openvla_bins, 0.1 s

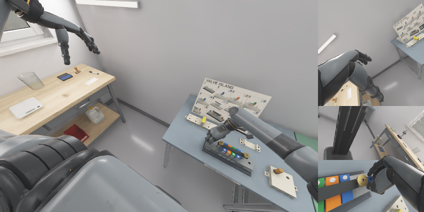R 340 221 671, 0 67 74, -98 16 -14, 15, tips 15 32 123, 25 65 124, 6 63 123, -13 40 64. L -295 -195 408, 0 68 73, -51 63 -58, 96, tips 17 13 122, 29 -106 123, 6 -107 125, -18 -107 121. Base. Camera 720, 0 -68 -73

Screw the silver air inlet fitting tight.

128 128 129 128 100 97 50 128 128 128 128 128 128 128 128 128 128 128 128 128 128 128 128 128 128 255 128 128 128 128 128 128 128 128 128 128 128 128 128 128 128
